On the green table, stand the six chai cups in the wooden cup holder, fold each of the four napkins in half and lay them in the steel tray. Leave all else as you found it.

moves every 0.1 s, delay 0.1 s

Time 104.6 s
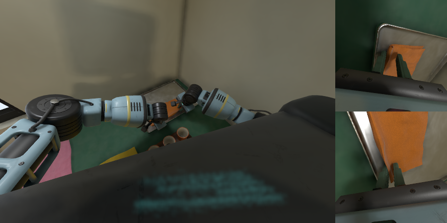C554 R519646363481594529448465578020e592595301 L479647335480594529447465577027e428559290

hold
hold
R501495498 L501496499499500500500
R503491496499499499500 L502491497
R503488496498499499500 L503488495499501499500
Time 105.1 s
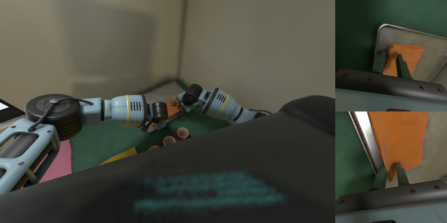C554 R519645362481594529448465578024e593595301 L479646335480594529447465578027e428559290

R503489495 L503489495498501499500
R503488496498500499500 L502488497498500499500
R502486498497500498500 L502486498498500498500
R499480501497500498500 L500480500496500497500
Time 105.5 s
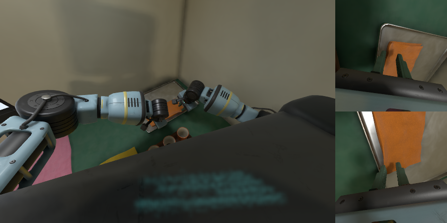C554 R521639360482595526447468578024e594593302 L480641333482595527447468579027e427556291

R498476502496500497500 L498476502495500497500e493483501
R498474503495500497500 L498474503495500497500
R498474503495500497500 L498474503495500497500
R498479502495500497500 L498479502496500497500
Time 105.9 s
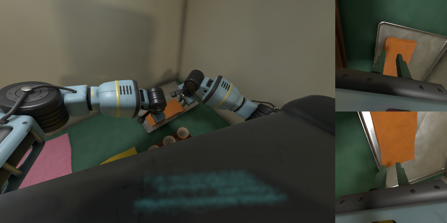C554 R520629361486597520445475580024e592589307 L479630334486597520446476581027e423550291

R498485502497500497500 L499485502497500498500
R499493501 L499493501
hold
hold
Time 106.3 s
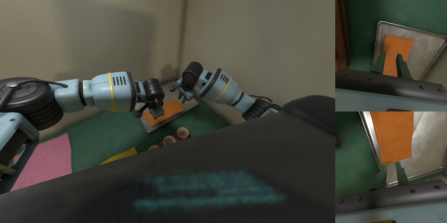C554 R519624362489598517445480581024e588586311 L479625335489598516445480581027e421547291

hold
B498504506
B493511515
R499499499 B488519525
R498498498500500500500 B485525533
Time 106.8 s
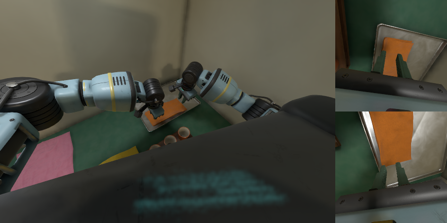C554 R519624362489598517445480581024e587586310 L479625334489598516445480581027e420547290

B482529540
B480532543
B480532543
B482529540
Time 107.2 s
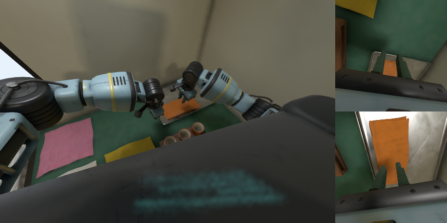C554 R519624362489598516445480581024e588586310 L479625335489598517445480581027e421547290

B485524534
B488518526
R502501501 B492512517
hold
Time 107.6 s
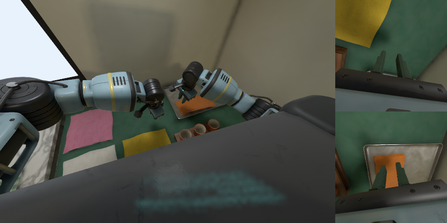C554 R520624362489598517445480581024e589586311 L479625335489598517445480581027e422547291

hold
hold
hold
hold
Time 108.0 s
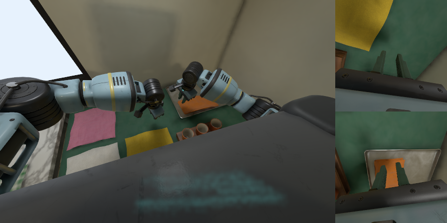C554 R519624362489598517445480581024e588586310 L479625335489598517445480581027e421547291

R499499498500500500534 L499500498500500500532
R498500494499501500500 L497500495499501500500
R496500487499502499500 L494500490499502499500
R492500478498503499500 L490499483498503499500
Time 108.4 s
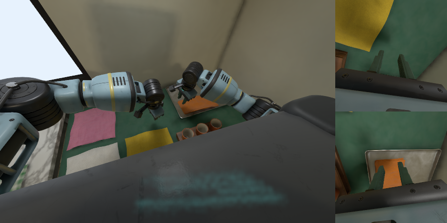C554 R519624361489598516445480581041e588586310 L479625334489598516446480582043e420547291

R489499469497504499500 L486499477497504499500
R487499463497506498500 L483499472497505499500
R486499460497506498500e494505499 L482499469497506498500
R485499459496506498500e497495505 L481499467496507498500
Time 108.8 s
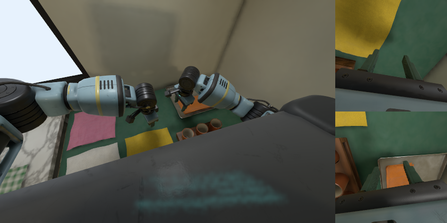C554 R516623351491599514449484585058e587589309 L474624326491599514450484585059e411545288

R486499459496506498500e498487510 L481500467496506498500
R486499458496507498500e496484512 L481499468496506499500
R486499458496507498500e493484513 L481499468496506499500
R486499459496506498500e489488512 L481499468496506498500
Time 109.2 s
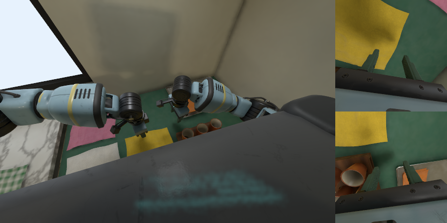C554 R509623331496599509458490590058e585585312 L465624310495599509459490590059e399544282

R486499458495506498500e486490511 L481500467495506498500
R486499458495506499500e483490511 L481500468495506498500
R487501462496506499500e482489511 L483501470496505499500
R491508469497504499500e485494507 L487508475497504499500
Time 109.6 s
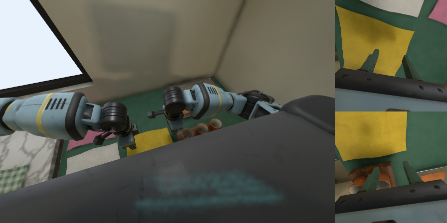C554 R502622313498600503467496594058e579580317 L457624297499600503467497594059e388543275

R495513477498503499500e490502501 L492513482
R498520483 L497521486499501500500
R499525487 L500525488
R500527490 L501527490
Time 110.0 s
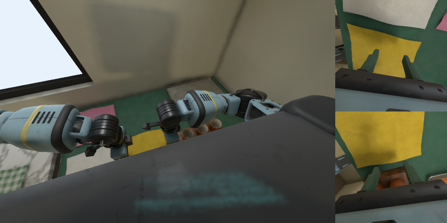C554 R500628301500600500471500596058e575580318 L453629287500600500471500596059e383546271

R501526491 L501526491
R501521493 L500521493
R501515495 L500515495
R500507497 L500508497e502502501
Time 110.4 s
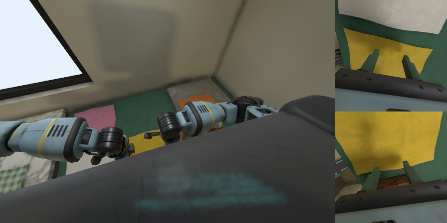C554 R500638298500600500471500596058e575586315 L453639283500600500471500596059e384554270

hold
R500500500
L500500500
hold
hold
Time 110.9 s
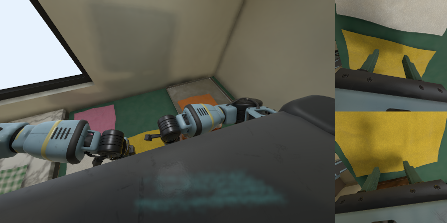C554 R500641297500600500471500596058e575587314 L453642283500600500471500596059e384555271

hold
R500500501 L501500501
hold
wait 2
R500506501500499500500 L499505499
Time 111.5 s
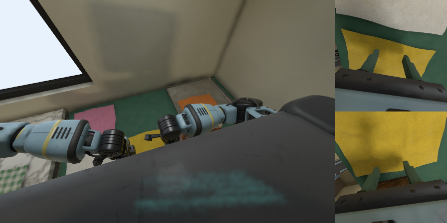C554 R500641297500600500471500596058e575587314 L453642283500600500471500596059e385555271

R501512502500498500500 L499511499500499500500
R501514502 L499514499
R500512502500499500500 L500513500500499500500
R500510501500499500500 L500510500
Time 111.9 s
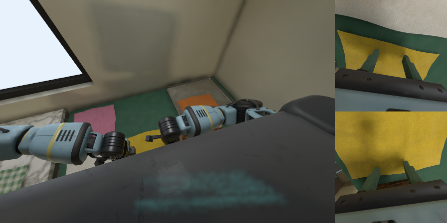C554 R500645298500600500469500595058e576588313 L453646282500600500470500595059e385557270

R500507500 L500507500500499500500
R500505500 L500505500
R500505500 L500505500
R500505500 L500505500
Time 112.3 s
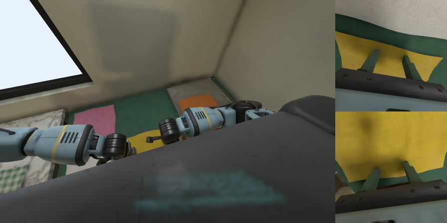C554 R500648298500600500469500595058e576589313 L453649282500600500469500595059e386560270

R500505500 L500505500
L500504500
hold
hold
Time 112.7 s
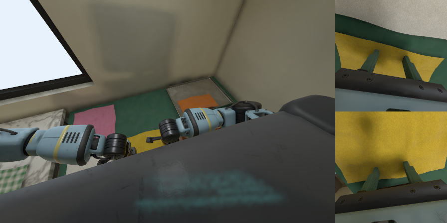C554 R500649298500600500469500595058e576589312 L453650283500600500469500595058e386560271

R500503500500500500497 L500504500500500499497
hold
R500503500500500500497 L500504500501500500497
hold
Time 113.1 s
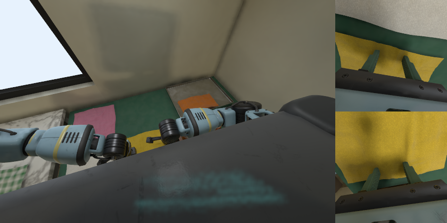C554 R500649298500600500469500595054e576589312 L453650283500600500469500595055e386560270

R500503500500500500497 L500504501500500500497
hold
R500503500500500500497 L499504501501500499497
hold
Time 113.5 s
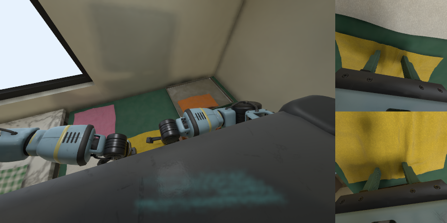C554 R500649298500600500469500595050e576589312 L453650283500600500469500595050e386560271

R500503501500500500497 L499504501500500500497
hold
R500503501500500500497 L499504501500500500497
hold
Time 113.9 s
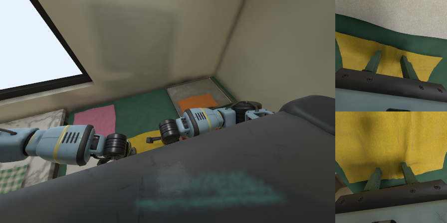C554 R500649298500600500469500595046e576589312 L453650283500600500469500595046e386560270

R500503500500500500497 L499504500500500500497
hold
R500503500500500500497 L500504500500500500497
hold
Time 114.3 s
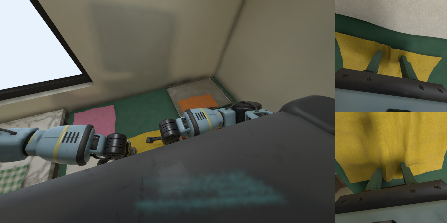C554 R500649298500600500469500595044e576589312 L453650283500600500469500595044e386560270

R500503501500500500497 L499504500500499500497
hold
R500503501500500500497 L499504500500500499497
hold
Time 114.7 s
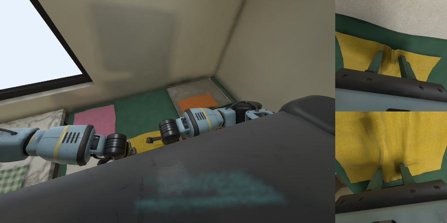C554 R500649298500600500468500595037e576589312 L453650283500600500469500595039e386560270

R500503500500500500497 L499504500500500500497
hold
R500503500500500500497 L500504500500500500497
hold
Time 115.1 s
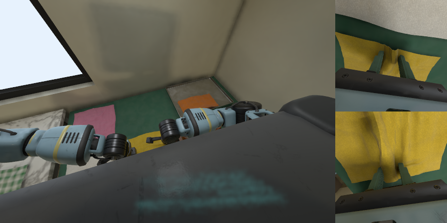C554 R500649298500600500468500595033e576589312 L453650283500600500469500595035e385560270

R500503501500500500497 L499504500500500500497
hold
R500503501500500500497 L499504501500500500497
hold
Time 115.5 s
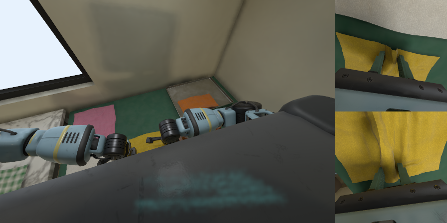C554 R500649298499600500468500595029e576589312 L453650283500600500469500595031e386560270

R501503501500500499497 L499504500500499500497
hold
R500503500500500500497 L500504500500500500497
hold
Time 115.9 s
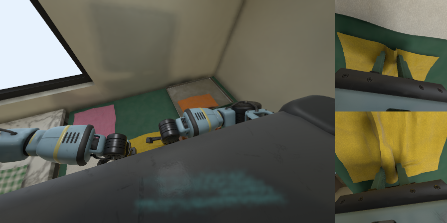C554 R500649298500600500468500595024e576589312 L453650283500600500469500595027e386560270

R501503500500500500497 L499504500500500499497
hold
R500503500500500500497 L499504500500500500497
hold
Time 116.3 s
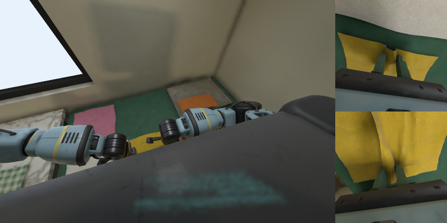C554 R500649298500600500468500595020e576589312 L453650283500600500469500595023e385560270

R500503501500500500497 L500504500500500500497
hold
R500503501500500500497 L499504500500500500497
hold
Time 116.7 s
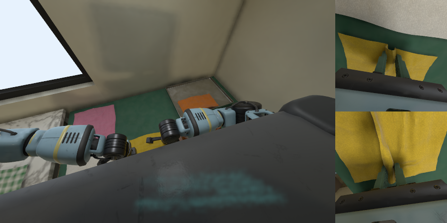C554 R500649298500600500468500595016e576589312 L453650283500600500469500595020e386560270

R501503501500500500497 L499504500500500500497
hold
R501503501500501499497 L499504500500500500497
hold
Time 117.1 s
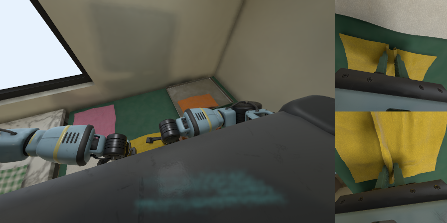C554 R500649298499600500468500595011e576589312 L453650283500600500469500595016e386560270

R500503501500500500497 L499504500500500500497
hold
R501503500500500500497 L499504500500499500497
hold
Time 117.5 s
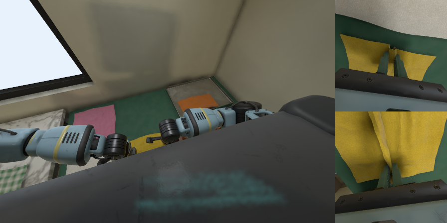C554 R500649298500600500468500595002e576589312 L453650283500600500469500595012e386560270

L499504500500500500497
hold
hold
hold
R501503500500500499497 L499504500500500500496
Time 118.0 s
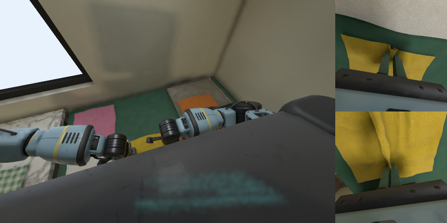C554 R500649298499600500468500595002e576589312 L453650283500600500469500595011e386560270

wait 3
L499504500500500500497
L499504500500500500497
L499504501500500500497
L499504501500500500497
L499504501500500500497
L499504500500500500497
R501502500 L499503500500500499497
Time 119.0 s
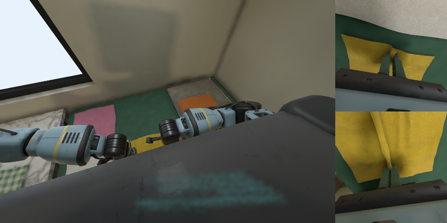C554 R500649298500600501468499595002e576589312 L453650283500600500469500595009e386560270

R501497500 L499498500500500499497
R501491500 L499492500500500500497
R500485501 L500486500500500500497
R500483500 L500483500e499487502
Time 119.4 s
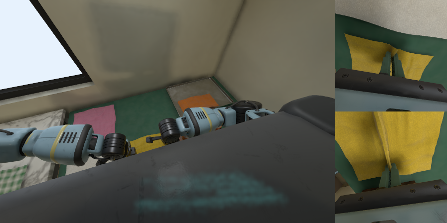C554 R500646298500600500468500595002e576589312 L453647282500600500469500595005e385560270

R500483500 L500483500
R500483500 L500483500
R500483500 L500483500500500500497
R500483500 L500483500
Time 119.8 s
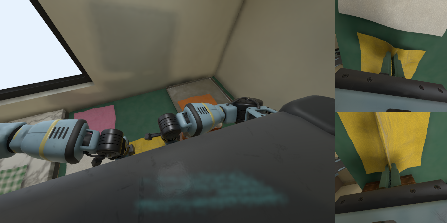C554 R500639298500600500468500595002e575586314 L453640282501600500469500595002e384554270

R500483501 L500483500
R500483502 L499483502
R499481504e498488507 L499481504
R498478506 L498478506
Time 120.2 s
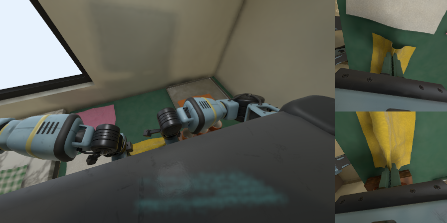C554 R500631299500600500468500595002e575583316 L453632283501600500469500595002e382550270

R497477508 L497477507
R497478508 L497477509
R496478510 L497478510500500501500
R496480513e497481509 L496480513e500483500
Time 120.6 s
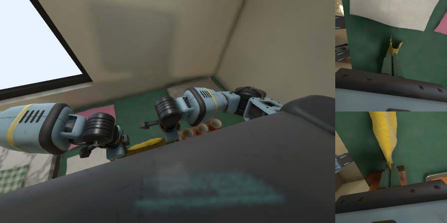C554 R499621302500600500468500595002e573578320 L452622287501600500469500595002e381544269

R494485519501500501500e497476511 L494485519501500501500
R491489525502500501500e497480509 L492489525502500500500
R490493529502500501500 L490493529502500500500
R489493532503500501500 L489493533503500501500
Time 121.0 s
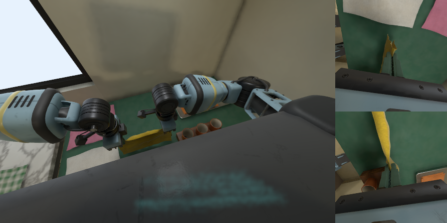C554 R496615309500600502468498595002e572570324 L450616294500600501469499595002e381538269

R489495534503500501500 L489495533504500502500
R489496534503500501500 L489495534504500501500
R489496533504500501500 L489495534503500501500
R488495533504500501500 L489495533503500501500e506495505
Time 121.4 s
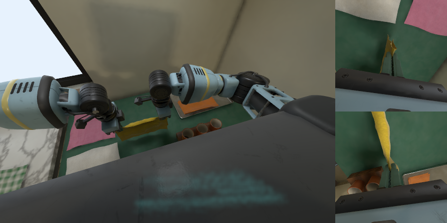C554 R491613326498600506468494595002e569566325 L444613310498600507469493595002e381537269

R488495533503500502500 L489496533503500501500
R489495534503500502500 L489495534504500501500
R490496532503500501500 L490496532504500501500
R490495530504500501500 L491495529503500501500
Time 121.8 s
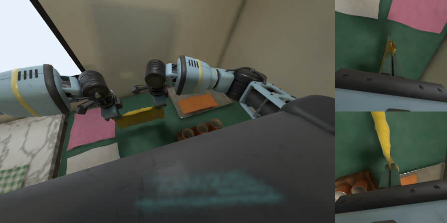C554 R486611340496599511468489594002e565564326 L439612325497599511469488594002e384536271

R492496523 L493496522502500501500
R495498515502500501500 L495498516
R498499507 L497499508501500500500
L499500502501500500500
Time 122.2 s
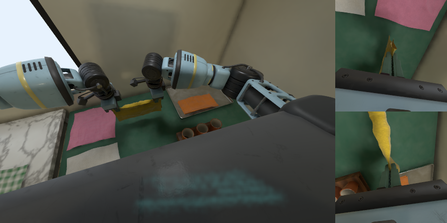C554 R483609349495599514469485594002e562562327 L437610334496599513469486594002e386536274

hold
hold
hold
hold
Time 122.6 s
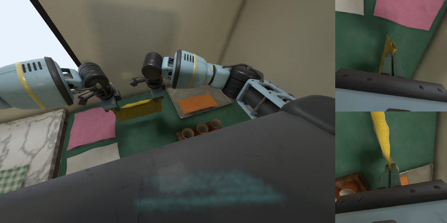C554 R483609349495599514469485594002e562562327 L436610334496599514469485594002e386536274

R500501500
hold
hold
hold
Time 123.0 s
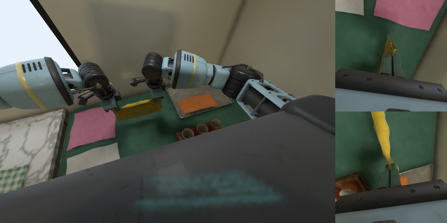C554 R483609349495599514469485594002e562562327 L436610334496599514469485594002e386536274

hold
hold
hold
hold
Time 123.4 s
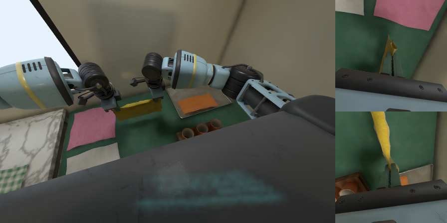C554 R483609349495599514469485594002e562562327 L436610334496599514469485594002e386536274

hold
hold
B500499499
B503496493
B507489482
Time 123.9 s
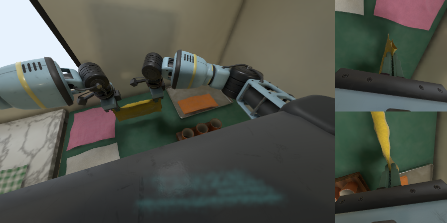C554 R483609349495599514469485594002e562562327 L436610334496599514469485594002e386536273

B511481469
B515473459
B518469452
B518468450
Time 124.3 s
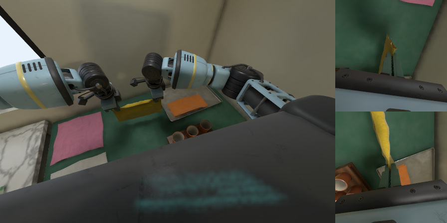C554 R483609349495599514469485594002e559562326 L437610334496599514469485594002e384536270

B516471453
B514476460
L499499498 B511482470
B506490484
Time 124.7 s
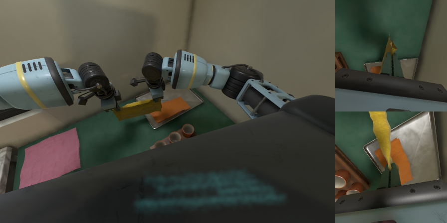C554 R483609349495599514469485594002e561562327 L436610333495599514469485594002e386536273

hold
hold
hold
hold
